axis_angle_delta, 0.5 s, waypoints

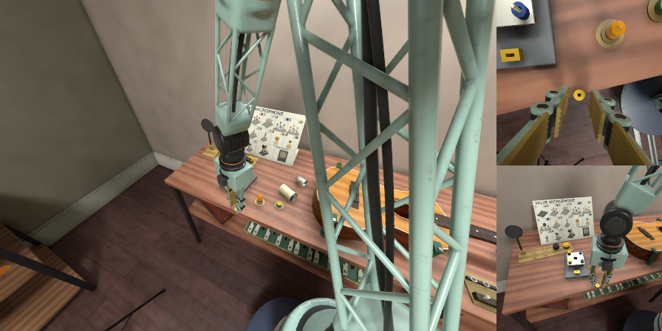R 485 221 50, 0 0 -100, -79 -61 0, 35. Base. Head -5 42. Camera 64 204 653, 74 -6 -67, -8 -100 0

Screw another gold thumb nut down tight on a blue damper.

position: 0.0 0.0 -2.3; rotation: 0.21 -0.44 -0.87 0.5; gripper: 3.5
base: 0.0 0.0 0.0
